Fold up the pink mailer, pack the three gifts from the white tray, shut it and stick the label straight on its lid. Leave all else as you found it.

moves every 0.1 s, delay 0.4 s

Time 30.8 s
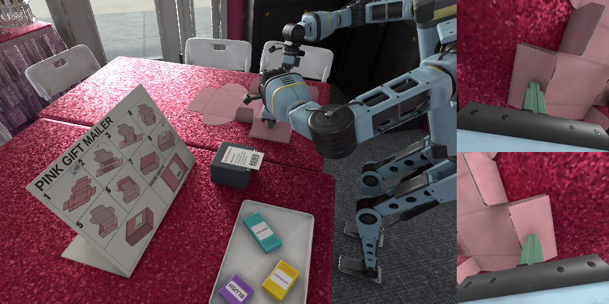C541 R560663543492597476529525592000e636598581 L538661471507597525529474592000e556601383

R512498538505500498500 L489498461494501501500
R507517524506500498500 L493516476493500502500
R502527508507500498500 L498528493493500502500
R499525498507500498500 L501525502493500502500
R498515498507500498500 L500515502494500502500
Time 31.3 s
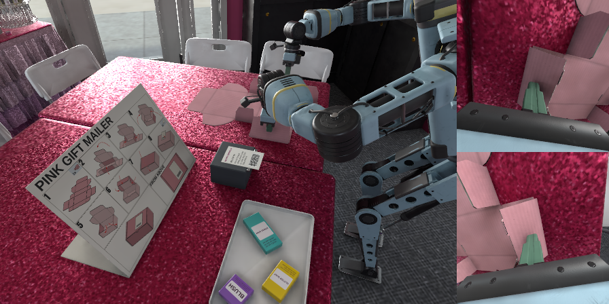C541 R565660556493598479529522593000e642594586 L533658457506598521529478593000e558598373

L500507501496500502500
R500504499
R500504499500500500500
hold
L501504501
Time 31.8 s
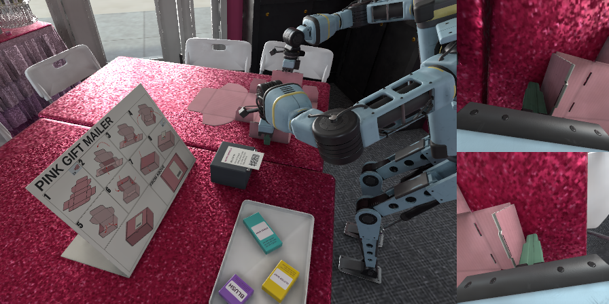C541 R565669558496599490530510595000e639597583 L533667456502599511530489595000e557601377

R498504496503500499500 L502504504497500500500
R497503493506500498500 L503503507494500501500
R497497492505500498500e490494495 L503497508495501500500
R497491494 L502491506
R498485497498500501500 L500485504503500499500
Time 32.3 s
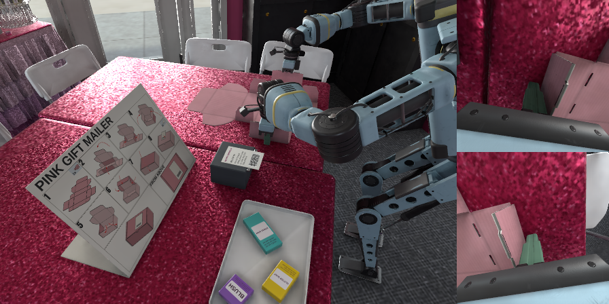C541 R565669558497600493530508595000e638597583 L533667456501600508529492595000e557601379

R499483495495500502500 L501483504505500499500e498491494
R499481492493500502500 L502481507507500498500
R497480489491500503500 L503479511509500498500
R495479486490499503500 L504478515510500497500
R495480483490499503500 L505479518510500497500
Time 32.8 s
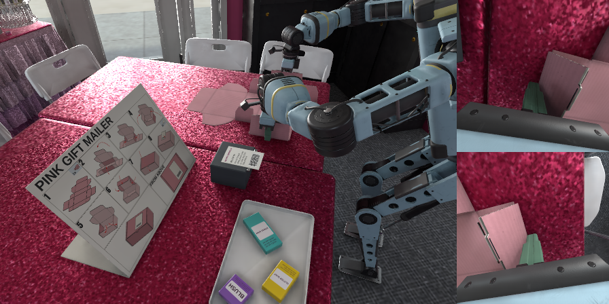C541 R564663556498600494530506595000e636594583 L533661458502600506530493595000e555598381

R494484478491500503500 L506484522509500497500
R493489475492500502500 L507490525508500498500
R492496472494500501500 L508496528
R492498476e490500493 L507498523503500499500
R500494499e500494502 L500493500
